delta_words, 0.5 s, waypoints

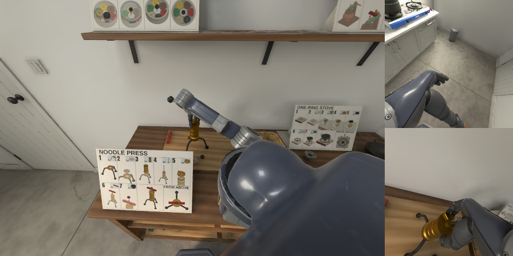R 13 463 598, 1 100 0, 50 -1 86, 56, tips 13 11 125, 24 82 126, 6 82 125, -10 43 56, -22 42 51. L -557 255 -189, -19 70 69, 70 -40 59, 96, tips 15 12 123, 21 -106 124, 4 -106 125, -13 -107 122, -28 -104 102. Base. Head -47 40. Camera 689, 0 64 76, 100 0 0

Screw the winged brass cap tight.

R right 0 ccw 31 open 9t500495500i500504500m500505500r499500500l501499502 L right 0 B500500500 E500500
